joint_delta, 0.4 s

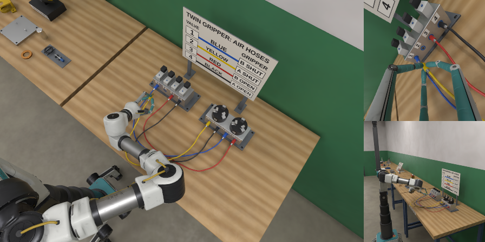R joints 82 29 -122 116 3 -68 -71, 630 25 953, 79 20 -57, -56 -14 -82, 10, tips 0 -9 198, 11 5 198, -11 5 198. Torso joints 433. Camera 319 -464 1998, 29 25 -92, 67 -74 1

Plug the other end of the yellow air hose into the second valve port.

R476464515417526475536490t500502499i488498496m513497495
